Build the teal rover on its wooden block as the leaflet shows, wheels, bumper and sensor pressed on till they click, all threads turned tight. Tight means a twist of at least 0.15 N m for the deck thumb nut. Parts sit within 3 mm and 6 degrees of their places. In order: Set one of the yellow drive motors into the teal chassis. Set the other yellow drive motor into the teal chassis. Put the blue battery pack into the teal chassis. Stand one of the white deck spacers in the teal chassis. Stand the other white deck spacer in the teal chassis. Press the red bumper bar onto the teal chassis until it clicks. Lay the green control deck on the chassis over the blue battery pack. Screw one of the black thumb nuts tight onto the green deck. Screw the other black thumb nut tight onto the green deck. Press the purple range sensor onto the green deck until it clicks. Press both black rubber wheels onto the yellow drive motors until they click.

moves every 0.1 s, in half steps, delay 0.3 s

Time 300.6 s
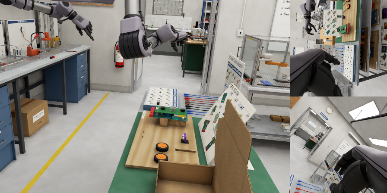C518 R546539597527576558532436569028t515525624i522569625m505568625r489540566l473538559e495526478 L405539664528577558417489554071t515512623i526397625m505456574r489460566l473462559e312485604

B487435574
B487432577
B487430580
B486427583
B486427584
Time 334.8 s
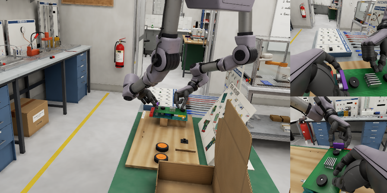C518 R553620582491579439401501515000t515538624i521556625m505543574r489540566l473538559e620539554 L519619578564576492498492400032t516487625i523425625m505455563r488457556l472460551e520541500

Li500499500m500501505r500501505l500501504
Rt493498500 Lm500501504r500501504l500501503
hold
Ll500500501
hold
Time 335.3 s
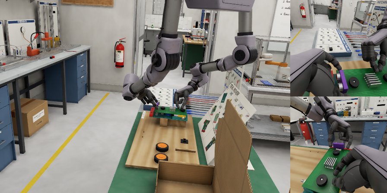C518 R553620582491579439401501515000t515538624i521556625m505543574r489540566l473538559e620539554 L519619578564576492498492400039t515491625i524418625m505456572r489459564l473462558e520541500

hold
R500482500
R501456504
R506432528t500499500
R511420554t505501500 L500500500
R511416572t506501500
R512414576
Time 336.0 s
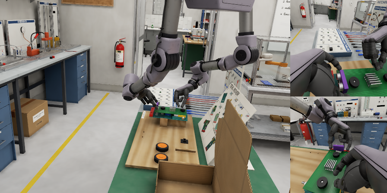C518 R554614582491579439401501515000t509536624i521556625m505543574r489540566l473538559e623538553 L519619578564576492498492400039t515491625i524417625m505457574r489460566l473462559e520541500

R512416576
R513416578498500501500
R513414578
R513414578
R513416578
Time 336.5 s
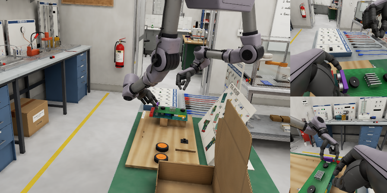C518 R557593601491579440401500515000t515537624i521556625m505543574r489540566l473538559e634536568 L519619578564576492498492400039t515491625i524417625m505457574r489460566l473462559e520541500

R512418576
R513414578
R512416576
R512416576
R512418576
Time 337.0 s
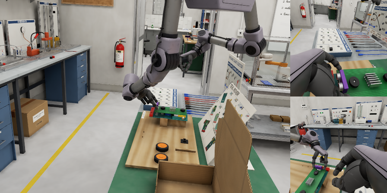C518 R560570621491579439401500515000t515537624i521556625m505543574r489540566l473538559e646527592 L519619578564576492498492400039t515491625i524417625m505457574r489460566l473462559e520541500

R515418576
R513422573
R510434560
R507450545
R505472526
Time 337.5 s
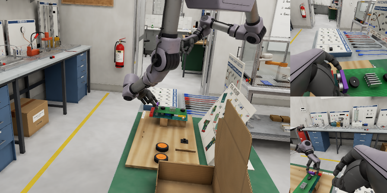C518 R563551639491579439401500515000t515537624i521556625m505543574r489540566l473538559e650515610 L519619578564576492498492400039t515491625i524417625m505457574r489460566l473462559e520541500

R502492509
hold
hold
hold
hold
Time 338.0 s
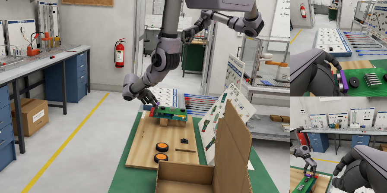C518 R565539649491579439401500515000t515537624i521556625m505543574r489540566l473538559e650508618 L519619578564576492498492400039t515491625i524417625m505457574r489460566l473462559e520541500

hold
R499502498
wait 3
L494484499
L488468501
L486452501
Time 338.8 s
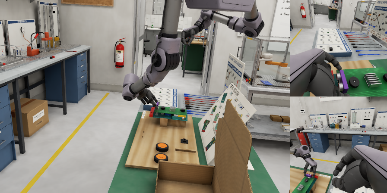C518 R565540649491579439401500515000t515537624i521556625m505543574r489540566l473538559e650509618 L519619578564576492498492400039t515491625i524417625m505457574r489460566l473462559e520541500

L488442501
L493446500
L498458501
L500474503
hold
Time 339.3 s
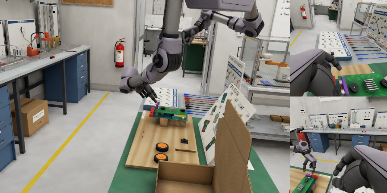C518 R565540649491579439401500515000t515537624i521556625m505543574r489540566l473538559e650509618 L516607578564577492498492400039t515491625i524417625m505457574r489460566l473462559e521541495

hold
hold
hold
L492494503507498502500
L483484510516496508500
L469472518527492512500
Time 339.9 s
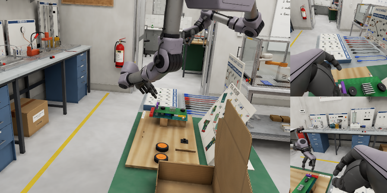C518 R565540649491579439401500515000t515537624i521556625m505543574r489540566l473538559e650509618 L516603579564576492498492400039t515491625i524417625m505457574r489460566l473462559e522541495

L456458525536488518500
L442444526542484523500
L431428525549480528500
L414408519555474536500
L403392511556466541500
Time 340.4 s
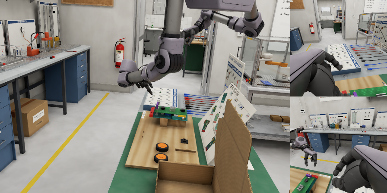C518 R565540649491579439401500515000t515537624i521556625m505543574r489540566l473538559e650509618 L507595585553583518505517402039t515491625i524417625m505457574r489460566l473462559e523541489

L394382495553460540500
L388374477548454541500
L386376458542450539500
L388378441534446535500
L395392427523446528500
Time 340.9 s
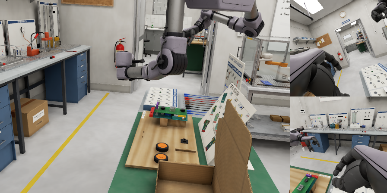C518 R565540649491579439401500515000t515537624i521556625m505543574r489540566l473538559e650509618 L480566587512575565518563424039t515491625i524417625m505457574r489460566l473462559e524539476

L409412419513448520500
L423432415505450514500
L440454417498458504500
L456474425490464497500
L472488436485472494500
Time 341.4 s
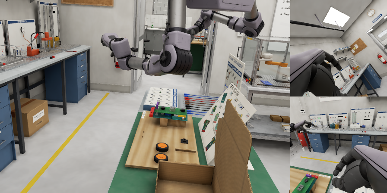C518 R565540649491579439401500515000t515537624i521556625m505543574r489540566l473538559e650509618 L452540568464560572530580448039t515491625i524417625m505457574r489460566l473462559e526534460

L487498447483480490500e514482469
L497506457483488490500
L508510467483492490500
L509510476484496492500
L509508486490500493500
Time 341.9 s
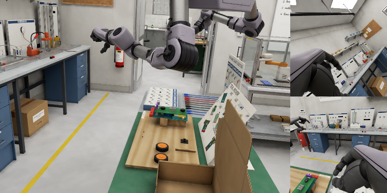C518 R565540649491579439401500515000t515537624i521556625m505543574r489540566l473538559e650509618 L445537553455569557545573448039t515491625i524417625m505457574r489460566l473462559e527529451

L506504491494500495500
hold
hold
hold
L498512497502498493500t499502500i500497500
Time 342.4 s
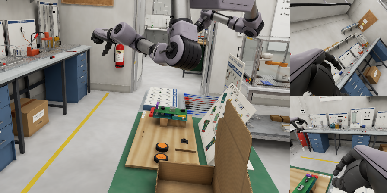C518 R565540649491579439401500515000t515537624i521556625m505543574r489540566l473538559e650509618 L447539548459577549550564442039t515491625i524417625m505457574r489460566l473462559e529527447

L498526494502494483500
L498540491504490475500t500502500
L498546491504486469500
L499550488504484465500
L499552488504484465500
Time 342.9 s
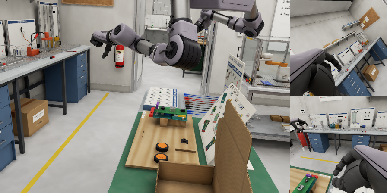C518 R565540649491579439401500515000t515537624i521556625m505543574r489540566l473538559e650509618 L447543547463579549557561444041t515492625i524415625m505457574r489460566l473462559e528526447

L500552487504484465500
L502552486504482465500
L505550486504482465500
L508548487503482468500
L506548485502480466500
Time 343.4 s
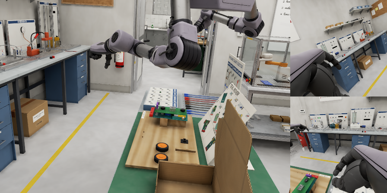C518 R565540649491579439401500515000t515537624i521556625m505543574r489540566l473538559e650509618 L448558544485586548582538458042t515493625i524414625m505457574r489460566l473462559e529528448

L506550485502480466500
L509550486502480466500
L511546484503480468500
L512546483502478466500
L512546483500478467500
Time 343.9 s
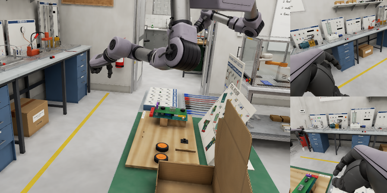C518 R565540649491579439401500515000t515537624i521556625m505543574r489540566l473538559e650509618 L451571540503587550596512474042t515493625i524414625m505457574r489460566l473462559e529528450

L515546484500478467500
L515544484500478470500
L517544482500478470500
L517544482499476468500
L518542481497476470500
